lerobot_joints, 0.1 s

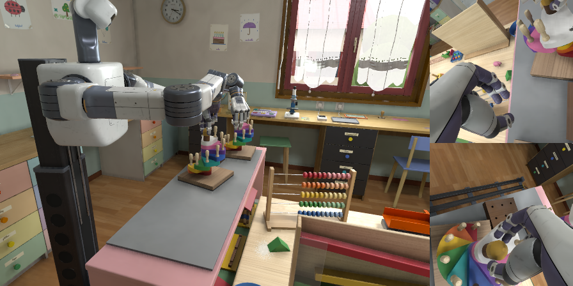R joints 90 9 -84 89 103 -73 -31, 447 108 1020, 6 -17 -98, -33 93 -18, 35, tips 14 21 124, 24 72 126, 6 72 125, -10 40 66, -22 39 59. L joints 58 48 -39 84 94 -88 -49, 577 274 1000, 0 0 -100, -24 97 0, 22, tips 15 -28 124, 23 -65 125, 6 -65 126, -10 -40 66, -22 -39 60. Torso joints 696. Base. Camera 513 -939 1322, -3 95 -32, 100 3 1
{"right_j1.pos": 89.6, "right_j2.pos": 9.3, "right_j3.pos": -83.8, "right_j4.pos": 89.2, "right_j5.pos": 103.1, "right_j6.pos": -73.0, "right_j7.pos": -31.1, "right_grip.pos": 37, "right_thumb_x.pos": 14.4, "right_thumb_y.pos": 21.5, "right_thumb_z.pos": 124.3, "right_index_x.pos": 23.9, "right_index_y.pos": 71.8, "right_index_z.pos": 125.8, "right_middle_x.pos": 6.2, "right_middle_y.pos": 72.0, "right_middle_z.pos": 125.3, "right_ring_x.pos": -9.8, "right_ring_y.pos": 39.9, "right_ring_z.pos": 65.7, "right_little_x.pos": -21.6, "right_little_y.pos": 39.3, "right_little_z.pos": 59.4, "left_j1.pos": 57.7, "left_j2.pos": 48.1, "left_j3.pos": -38.6, "left_j4.pos": 83.8, "left_j5.pos": 93.9, "left_j6.pos": -88.4, "left_j7.pos": -49.5, "left_grip.pos": 23, "left_thumb_x.pos": 14.7, "left_thumb_y.pos": -28.2, "left_thumb_z.pos": 124.4, "left_index_x.pos": 23.5, "left_index_y.pos": -65.0, "left_index_z.pos": 125.2, "left_middle_x.pos": 6.4, "left_middle_y.pos": -65.2, "left_middle_z.pos": 125.6, "left_ring_x.pos": -10.0, "left_ring_y.pos": -40.1, "left_ring_z.pos": 66.2, "left_little_x.pos": -21.6, "left_little_y.pos": -38.8, "left_little_z.pos": 59.8, "t1.pos": 696.2, "forward.pos": 0.0, "left.pos": 0.0, "turn_left.pos": 0.0}

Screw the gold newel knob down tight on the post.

{"right_j1.pos": 88.8, "right_j2.pos": 3.5, "right_j3.pos": -82.7, "right_j4.pos": 79.4, "right_j5.pos": 111.6, "right_j6.pos": -85.2, "right_j7.pos": -64.1, "right_grip.pos": 37, "right_thumb_x.pos": 14.4, "right_thumb_y.pos": 21.0, "right_thumb_z.pos": 124.3, "right_index_x.pos": 23.9, "right_index_y.pos": 72.5, "right_index_z.pos": 125.8, "right_middle_x.pos": 6.2, "right_middle_y.pos": 71.8, "right_middle_z.pos": 125.3, "right_ring_x.pos": -9.9, "right_ring_y.pos": 39.8, "right_ring_z.pos": 65.7, "right_little_x.pos": -21.4, "right_little_y.pos": 39.4, "right_little_z.pos": 59.5, "left_j1.pos": 57.7, "left_j2.pos": 48.1, "left_j3.pos": -38.5, "left_j4.pos": 83.8, "left_j5.pos": 93.9, "left_j6.pos": -88.4, "left_j7.pos": -49.5, "left_grip.pos": 23, "left_thumb_x.pos": 14.3, "left_thumb_y.pos": -28.1, "left_thumb_z.pos": 124.4, "left_index_x.pos": 23.4, "left_index_y.pos": -65.2, "left_index_z.pos": 125.2, "left_middle_x.pos": 6.4, "left_middle_y.pos": -65.2, "left_middle_z.pos": 125.6, "left_ring_x.pos": -10.1, "left_ring_y.pos": -40.3, "left_ring_z.pos": 65.4, "left_little_x.pos": -21.2, "left_little_y.pos": -39.3, "left_little_z.pos": 59.4, "t1.pos": 696.5, "forward.pos": 0.1, "left.pos": 0.0, "turn_left.pos": 0.0}
